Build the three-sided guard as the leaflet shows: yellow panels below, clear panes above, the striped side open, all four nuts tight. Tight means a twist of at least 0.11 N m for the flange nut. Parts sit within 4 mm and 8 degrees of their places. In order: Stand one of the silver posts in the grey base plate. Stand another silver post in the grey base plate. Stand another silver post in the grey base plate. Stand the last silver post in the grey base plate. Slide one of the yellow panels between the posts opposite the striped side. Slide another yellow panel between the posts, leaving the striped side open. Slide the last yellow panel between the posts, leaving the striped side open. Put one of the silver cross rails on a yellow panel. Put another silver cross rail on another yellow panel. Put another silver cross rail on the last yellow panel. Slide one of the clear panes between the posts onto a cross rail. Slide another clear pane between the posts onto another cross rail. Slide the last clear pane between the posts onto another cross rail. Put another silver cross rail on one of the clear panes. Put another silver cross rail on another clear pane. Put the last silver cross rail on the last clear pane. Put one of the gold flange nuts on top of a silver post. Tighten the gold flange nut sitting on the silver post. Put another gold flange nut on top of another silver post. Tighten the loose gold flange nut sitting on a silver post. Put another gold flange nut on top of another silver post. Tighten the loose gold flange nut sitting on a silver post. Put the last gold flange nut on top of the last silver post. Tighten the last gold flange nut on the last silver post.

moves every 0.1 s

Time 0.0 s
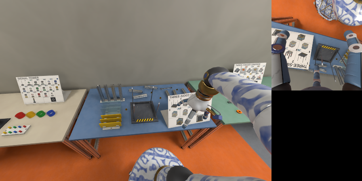C542 R574607321500600500401500516142t500418647i571541647m429541647e551531244

hold
R497498500t500506500i495497500m505497500
R492496499t500512500i490494500m510494500
R492496499t500511500i490494500m510494500
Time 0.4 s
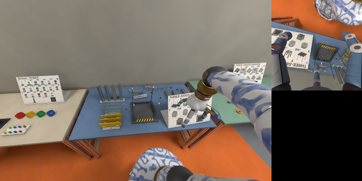C542 R572606321501600500401501516130t500427647i563536647m437536647e551531243

Rt500509499i491495499m509495499
Rt500506500i491495500m509495500
Rt500505500i490495500m510495500
Rt500506500i490494500m510494500
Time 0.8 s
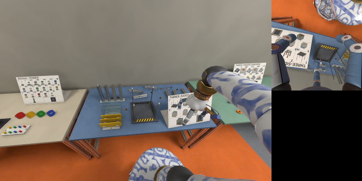C542 R571605321500600500401500516107t500435647i552530647m448530647e551531243

Rt500507500i490494500m510494500
R500498500t500508500i490494500m510494500
R500492500t500508500i490494500m510494500e500493500
R500484500t500508500i490494500m510494500e500484500
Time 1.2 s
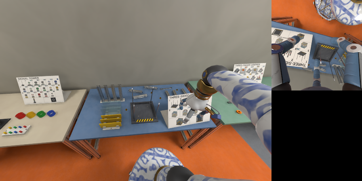C542 R571605321500600500401500516082t500445647i540523647m460523647e551532243

R500478500t500508500i490494500m510494500e500478500
R500476500t500509500i490494500m510494500e500478500
R500476500t500510500i495497500m505497500e500479500
R500481500t500512500i495497500m505497500e500479500
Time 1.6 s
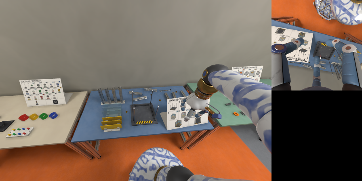C542 R571604321500600500401500516060t500456647i531518647m469518647e551532243

R500490500t500512500e500484501
R500497500t500503499i493496498m507496498
Rt500511497i483490494m517490494
Rt500502500i499499500m501499500
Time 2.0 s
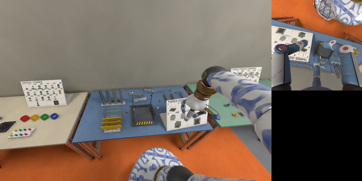C542 R571606321500600500401500516036t500468645i520511644m480511644e551531243

Rt500509498i494497498m506497498
Rt500498502i509506503m491506503
Rt500498501i507504502m493504502 B502503502
B507511507
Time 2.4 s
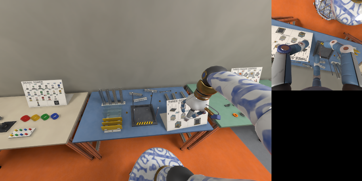C542 R571606321500600500401500516046t500468647i526515646m474515646e551531243

B515521514
B522532521
B527541527
B530547531
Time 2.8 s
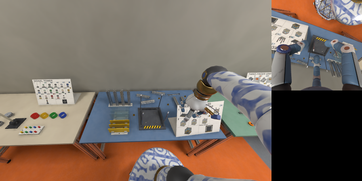C542 R571606321500600500401500516049t500467647i528516647m472516647e553531241

B534552534
B535553535
B535553534
B533551532
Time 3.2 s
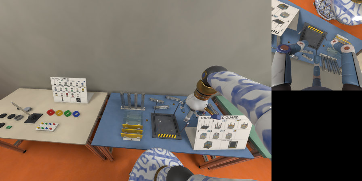C542 R571606321500600500401500516049t500467647i528516647m472516647e554531240

B530545529
B525537525
B518528518
B511517511
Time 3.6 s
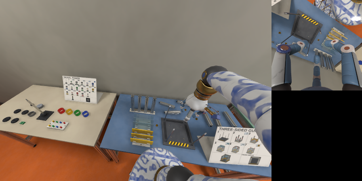C542 R571606321501600500401501516049t500467647i528516647m472516647e552531242

hold
hold
hold
hold
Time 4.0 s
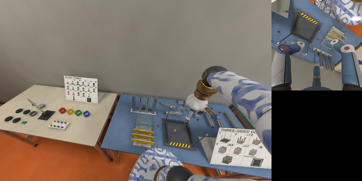C542 R571605321500600500401500516049t500467647i528516647m472516647e551531243

hold
hold
hold
hold
hold
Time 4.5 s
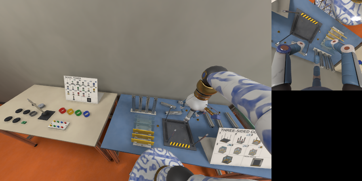C542 R571605321500600500401500516049t500467647i528516647m472516647e551531243

R500499504500500499500
R500497512500500496500
R499496523500500492500e488497522
R497497533499500490500e483497533
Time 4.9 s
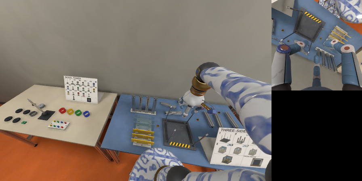C542 R571604328508600499402508516049t500467647i528516647m472516647e549530248

R494500544499500489500e482498544
R490506554499498489500
R486515561499497490500e487507560
R482526565499497493500e493513564
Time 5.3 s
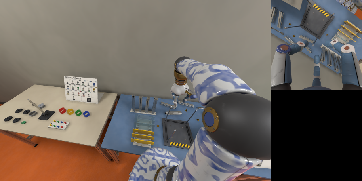C542 R567608351523597497404523513049t500467647i528516647m472516647e542531270

R479537566500497497500e501519565
R477545563501497501500e508525563
R476549558501498505500e515530558
R476550552502499509500e520533552
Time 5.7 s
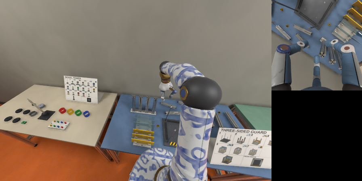C542 R557627377520598496403520510049t500467647i528516647m472516647e544542298

R479546544503501511500e523532542
R482539535503503512500e524530533
R486531528503503512500e522526525
R491522521503503510500e518520516
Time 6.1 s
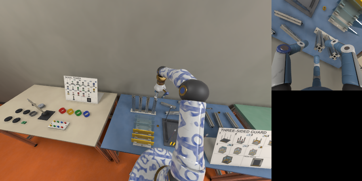C542 R549643391504600498401504513049t500467647i528516647m472516647e553556314

R494514513503502506500e512512509
R497506505502501503500
hold
hold
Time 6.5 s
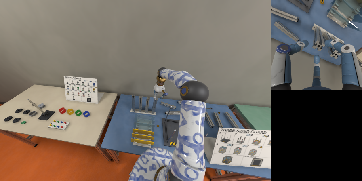C542 R548646393500600500401500515049t500467647i528516647m472516647e556559316

hold
R500501500
R500508501
R500516501
R500521500
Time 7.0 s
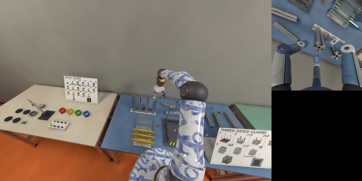C542 R548649394500600500401500515049t500467647i528516647m472516647e556560317

R500523500
R500523500
R500524500t500503500i497498500m503498500
R500521500t500508500i492496500m508496500
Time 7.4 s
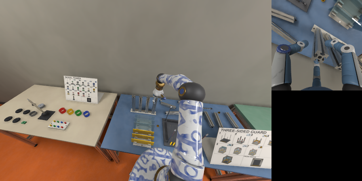C542 R548659394500600500401500515048t500467647i528516647m472516647e557564320

R500517500t500512500i489494500m511494500
R500510500t500512500i489494500m511494500
Rt500501499i497498498m503498498
Rt500506495i487493492m513493492
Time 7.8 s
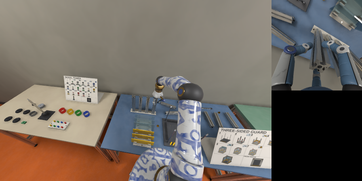C542 R548664394500600500401500515029t500479646i522511648m479511648e557565321

Rt500514491i475488484m524488484
Rt500521488i468484478m531484478
Rt500516491
hold
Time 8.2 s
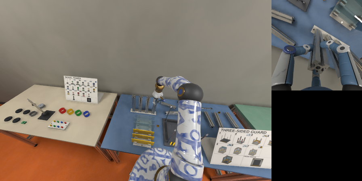C542 R548664394500600500401500515018t500487641i518506644m482505644e557566321

Rt500511493i471489481m528490482
Rt500511494i472490482
hold
Ri471490482m528491482
R500497499
R500492499
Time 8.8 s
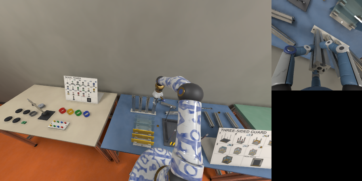C542 R548664394500600500401500515018t500487641i518505644m482505644e557565321

R500486500
R500482500
R500480499
R500481500
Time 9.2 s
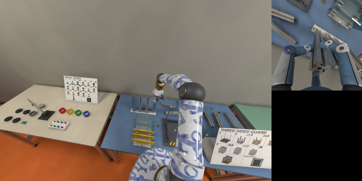C542 R548657394500600500401500515018t500487641i518505644m482505644e557563319

R500483500i471491482m529492483
R500490500
hold
hold
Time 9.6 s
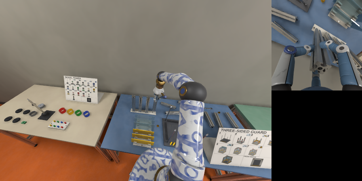C542 R548654394500600500401500515018t500487641i518505644m482506644e556561318

R500487499500504501500
R500472499500508501500
R500458499500513500500i470492481m530492481
R500451499500517500500
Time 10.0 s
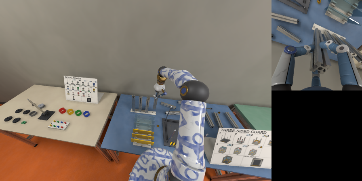C542 R548641394500600500404500529018t500487641i518506644m482506644e555558316

R501448498500521500500
R504447496500525500500
R506449494499528501500
R508452492499530501500
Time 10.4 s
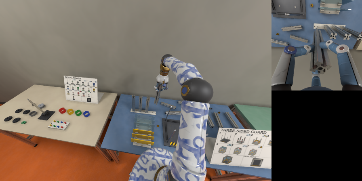C542 R550619392499600500422499563018t500487641i518506644m482506644e553552311

R511458489500530500500
R513463487500530500500
R516468483499530500500t500509495i469492481
R519473481499531500500
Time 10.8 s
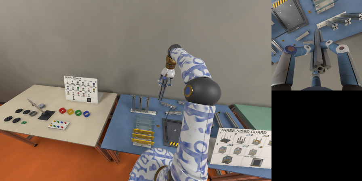C542 R556604386499600501457499590018t500487641i518506644m482506644e552547305

R524478477500531500500
R527482473500530500500
R531484469500529500500
R531487468500526500500
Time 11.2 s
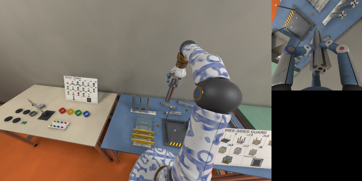C542 R568597374500600502500498600018t500487641i518506644m482506644e552541294

R525496474499519500500
R516504483499512500500
R507507493i469493480
R503505498
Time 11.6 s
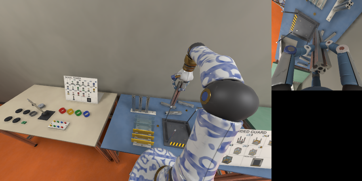C542 R574599368500600502515498599018t500487641i518506644m482506644e553538288

R501503500
R500502500t500508496
Rm531492481
R500500500
